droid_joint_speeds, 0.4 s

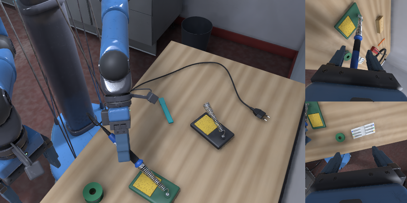R joints 14 20 97 1 -112 148, 545 -325 1069, 10 -1 -100, 32 -95 4, 94. L joints -35 15 80 -2 -55 -88, 565 -119 983, 54 -34 -77, 64 -44 64, 64. Torso joints 845. Camera 902 -298 1622, -50 41 -76, 64 77 -1

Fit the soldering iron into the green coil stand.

[0.00, 0.00, 0.00, 0.00, 0.00, 0.00, 0.00, 0.04, -0.17, 0.47, 0.03, -0.31, -0.05, 0.32, 0.000]
